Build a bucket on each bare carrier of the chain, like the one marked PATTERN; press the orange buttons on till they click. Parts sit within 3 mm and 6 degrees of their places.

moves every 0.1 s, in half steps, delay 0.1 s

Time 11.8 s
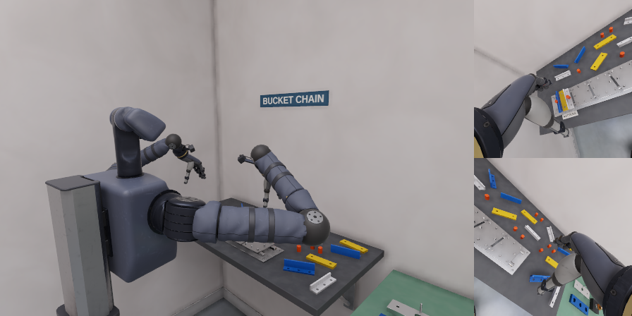C510 R535589503500600500563500578096t515488623i521606624m504606625r487607622l472604602e549578418 L448585577500600500437500422096t515512623i521394624m504394625r487393622l472396602e360570571

hold
R500498500 L500496500
R500490500e500490500 L500490500e500490500
R500478500e500478500 L500480500e500480500
R499470498e499470498 L499470498e500470500
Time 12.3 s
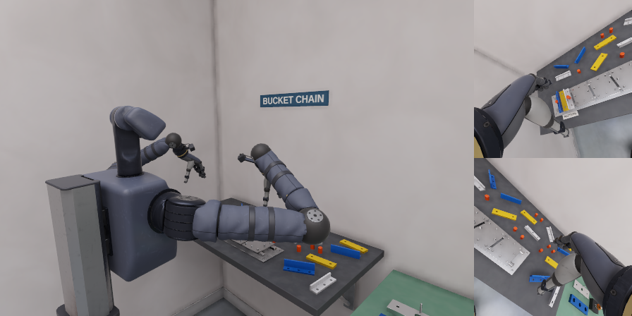C510 R535588503500600500563500578096t515488623i521606624m504606625r487607622l472604602e549577418 L448584577500600500437500422096t515512623i521394624m504394625r487393622l472396602e360570571

R499462498e499462498 L499462498e500462500
R500454500e500454500 L500454500e500452500
R500448500e501450502 L500448500e500450500
R500450500e500456504 L500450500e503456501
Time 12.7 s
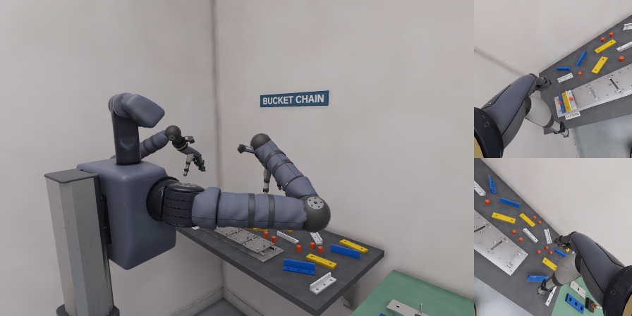C510 R535578503500600500563500578096t515488623i521606624m504606625r487607622l472604602e549569418 L448574577500600500437500422096t515512623i521394624m504394625r487393622l472396602e360561571

R500454500e499458503 L500454500e503460501
R500456500e500458500 L500456500e500458500
R500458500e500458500 L499458498e500458500
R499458498e500458500 L499458498e500458500
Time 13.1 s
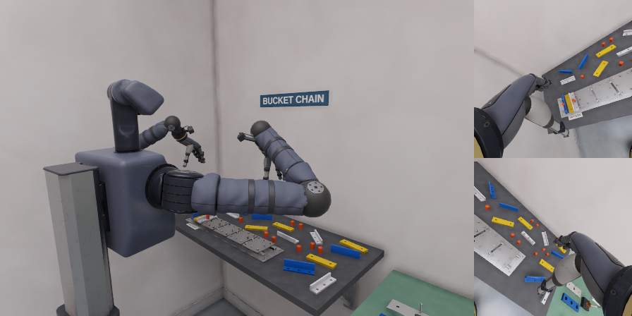C510 R535569503500600500563500578096t515488623i521606624m504606625r487607622l472604602e549559419 L448565577500600500437500422096t515512623i521394624m504394625r487393622l472396602e361551572

R499460498e500460500 L500460500e500460500
R500466500e500466500 L500466500e500464500
R500468500e500466500 L500468500e498466501
R500466500e500466500 L500466500e500466500
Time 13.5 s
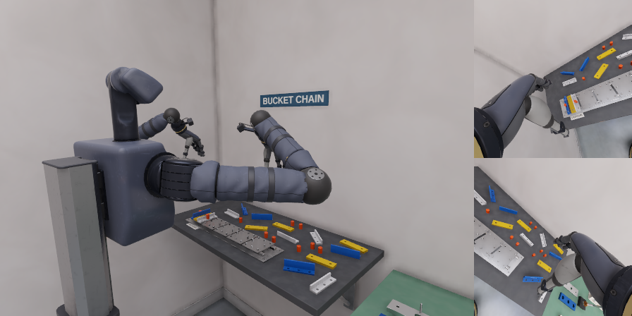C510 R535559502500600500563500578096t515488623i521606624m504606625r487607622l472604602e549550419 L448555577500600500437500422096t515512623i521394624m504394625r487393622l472396602e361543572

R500466500e500468500 L500466500e500468500
R500466500e500466500 L500466500e500466500
R500466500e500464500 L500466500e500464500
R500466500e500466500 L500466500e500466500
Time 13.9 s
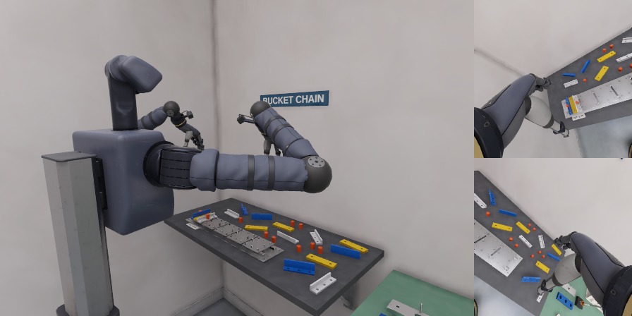C510 R535552503500600500563500578096t515488623i521606624m504606625r487607622l472604602e549543419 L448548577500600500437500422096t515512623i521394624m504394625r487393622l472396602e361535572

R500466500e500468500 L500466500e500468500
R500464500e500464500 L500464500e500466500
R498468501e500466500 L499466498e500466500
R499466498e500466500 L499466498e498464501
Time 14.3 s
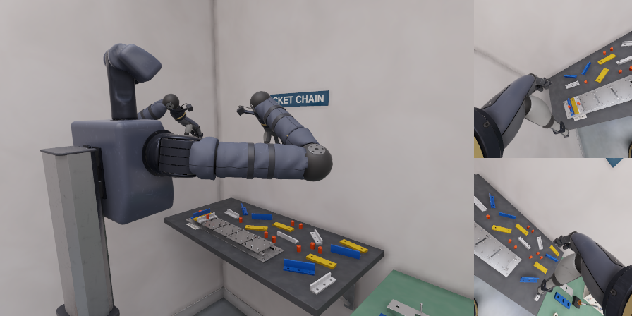C510 R535545503500600500563500578096t515488623i521606624m504606625r487607622l472604602e549535419 L448541577500600500437500422096t515512623i521394624m504394625r487393622l472396602e361527572

R499464498e500464500 L500464500e498462501
R500464500e500464500 L500464500e500464500
R500464500e500464500 L500464500e500466500
R500468500e499466498 L500468500e500468500
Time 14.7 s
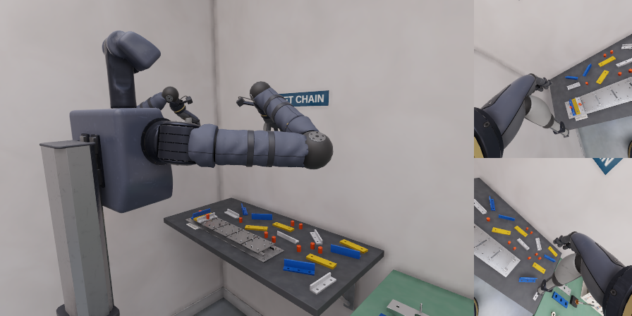C510 R535537503500600500563500578096t515488623i521606624m504606625r487607622l472604602e549527419 L448533577500600500437500422096t515512623i521394624m504394625r487393622l472396602e361519572

R500474500e500468496 L500474500e494468499
R500484500e500478496 L500486500e494478499
hold
L500498500
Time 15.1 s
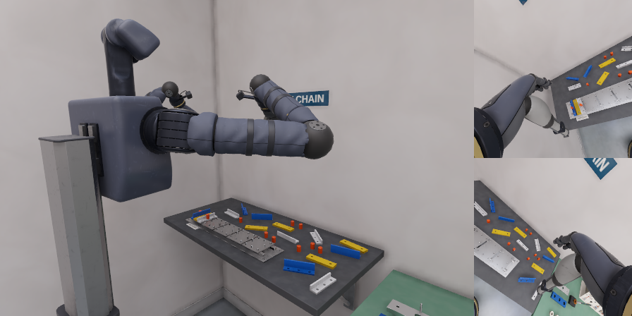C510 R535531503500600500563500578096t515488623i521606624m504606625r487607622l472604602e549521418 L448528577500600500437500423096t515512623i521394624m504394625r487393622l472396602e360513571

hold
hold
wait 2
Lr500503501
Li501500500m501500500r500525500l501510505
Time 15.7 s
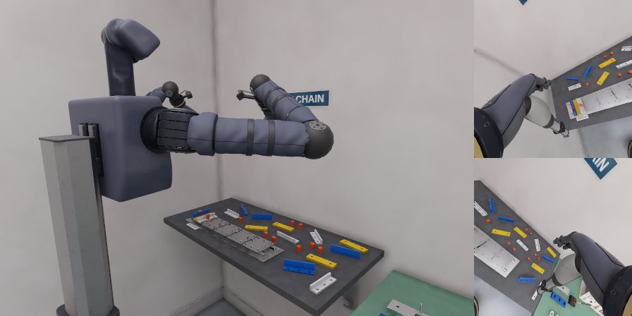C510 R535532503500600500563500578096t515488623i521606624m504606625r487607622l472604602e549521418 L448527577500600500437500422096t515512623i521394624m504394625r487393622l472396602e360513571

Li502500500m502500500r501555484l504540505
Lr502560458l507562484
Li502500500r502540446l506553458
Ll503526457
